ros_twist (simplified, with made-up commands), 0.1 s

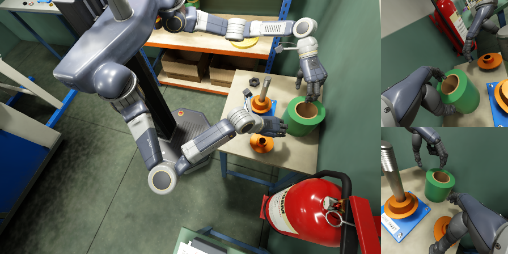R 547 -65 119, -10 28 -95, 96 29 -2, 96, tips 16 -21 118, 21 115 118, 4 116 120, -12 116 116, -28 113 96. L 660 98 163, 13 -22 -97, -48 84 -26, 72, tips 15 -3 124, 24 -90 125, 6 -91 125, -10 -41 66, -21 -39 60. Base. Camera 497 -450 835, -30 36 -88, 92 35 -17

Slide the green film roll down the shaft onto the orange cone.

right_twist: {linear: {x: 0.022, y: -0.080, z: 0.013}, angular: {x: -0.60, y: -0.24, z: 0.06}}
right_gripper: {position: 0.096}
right_thumb: {thumb_x: 0.000, thumb_y: 0.000, thumb_z: 0.000}
right_index: {index_x: 0.000, index_y: 0.000, index_z: 0.000}
right_middle: {middle_x: 0.000, middle_y: 0.000, middle_z: 0.000}
right_ring: {ring_x: 0.000, ring_y: 0.000, ring_z: 0.000}
right_little: {little_x: 0.000, little_y: 0.000, little_z: 0.000}
left_twist: {linear: {x: 0.000, y: 0.000, z: 0.000}, angular: {x: 0.00, y: 0.00, z: 0.00}}
left_gripper: {position: 0.072}
left_thumb: {thumb_x: 0.000, thumb_y: 0.000, thumb_z: 0.000}
left_index: {index_x: 0.000, index_y: 0.000, index_z: 0.000}
left_middle: {middle_x: 0.000, middle_y: 0.000, middle_z: 0.000}
left_ring: {ring_x: 0.000, ring_y: 0.000, ring_z: 0.000}
left_little: {little_x: 0.000, little_y: 0.000, little_z: 0.000}
cmd_vel: {linear: {x: 0.000, y: 0.000}, angular: {z: 0.00}}
